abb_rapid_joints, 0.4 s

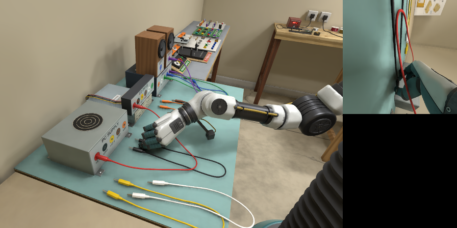R joints 27 7 78 34 -41 -95, 677 -251 10, 76 -32 -56, 43 90 7, 8, tips 13 31 124, 15 63 125, 6 44 74, -10 40 66, -22 39 60. Torso joints 338. Base. Camera 677 229 464, -13 -80 -59, -99 11 6
MoveAbsJ [26.6,6.5,77.8,33.9,-40.7,-94.9], vmax, fine, tool0;
g_MoveTo 7.6;
Set_thumb [13.0,30.8,124.0];
Set_index [15.3,63.3,125.3];
Set_middle [6.1,43.6,74.3];
Set_ring [-9.9,40.0,66.0];
Set_little [-21.6,38.6,59.7];
Set_torso [338.4];
Set_base [0.0,0.0,0.0];

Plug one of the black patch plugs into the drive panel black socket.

MoveAbsJ [26.7,6.5,77.4,34.2,-40.7,-95.1], vmax, fine, tool0;
g_MoveTo 0.0;
Set_thumb [14.9,36.0,124.4];
Set_index [15.6,57.2,125.4];
Set_middle [5.7,43.6,74.3];
Set_ring [-9.9,40.3,65.6];
Set_little [-21.0,39.5,58.9];
Set_base [0.2,-0.1,0.0];
